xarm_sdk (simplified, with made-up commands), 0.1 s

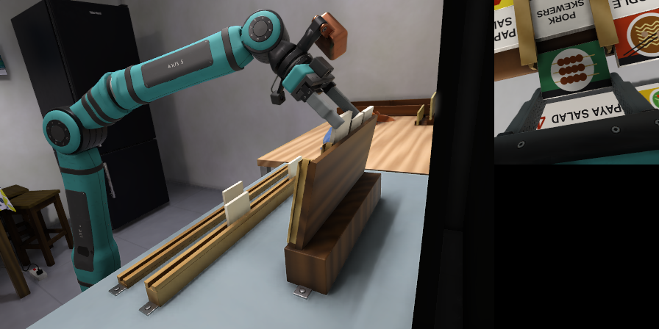R 757 288 278, 69 7 -72, -10 100 0, 87. Camera 980 -239 373, -65 70 -30, 76 65 -11
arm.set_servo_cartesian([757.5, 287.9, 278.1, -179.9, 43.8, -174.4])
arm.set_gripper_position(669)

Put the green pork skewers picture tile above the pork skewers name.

arm.set_servo_cartesian([754.0, 288.1, 261.3, -179.8, 43.7, -174.3])
arm.set_gripper_position(599)
